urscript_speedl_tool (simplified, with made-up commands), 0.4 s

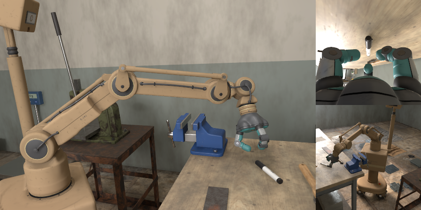R 315 396 858, 9 87 -49, 93 -25 -28, 38, tips 0 -30 110, 25 15 110, -25 15 109. Camera 1361, -2 25 97, 100 7 0

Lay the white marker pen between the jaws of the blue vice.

speedl(in_tool([-0.004, 0.004, 0.067, 0.00, 0.00, 0.00]), a=5)
rq_move(182)
set_thumb([0.000, 0.000, 0.000])
set_index([0.000, 0.000, 0.000])
set_middle([0.000, 0.000, 0.000])
